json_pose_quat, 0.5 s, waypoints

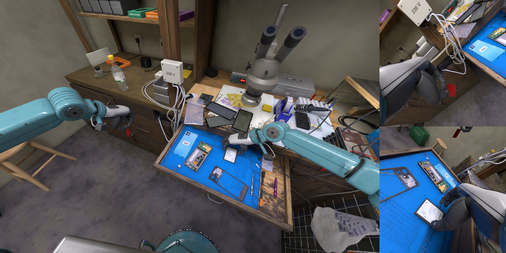R 542 -151 43, 5 -1 -100, 29 96 0, 53, tips 15 13 125, 21 80 126, 4 81 125. L 510 321 175, 0 1 -100, -96 29 0, 0, tips 17 -40 106, 19 -51 109, 7 -45 63. Base. Camera 194 11 585, 65 9 -75, 14 -99 0
{"right": {"position": [0.542, -0.151, 0.043], "rotation": [0.026, 0.144, 0.989, -0.002], "gripper": 0.053, "thumb": [0.015, 0.013, 0.125], "index": [0.021, 0.080, 0.126], "middle": [0.004, 0.081, 0.125]}, "left": {"position": [0.510, 0.321, 0.175], "rotation": [0.001, -0.594, 0.804, 0.002], "gripper": 0.000, "thumb": [0.017, -0.040, 0.106], "index": [0.019, -0.051, 0.109], "middle": [0.007, -0.045, 0.063]}, "base": [0.000, 0.000, 0.000]}

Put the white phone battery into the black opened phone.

{"right": {"position": [0.541, -0.150, 0.020], "rotation": [0.027, 0.144, 0.989, -0.010], "thumb": [0.015, 0.012, 0.125], "middle": [0.004, 0.081, 0.126]}, "left": {"thumb": [0.020, -0.055, 0.100], "index": [0.025, -0.031, 0.085]}}
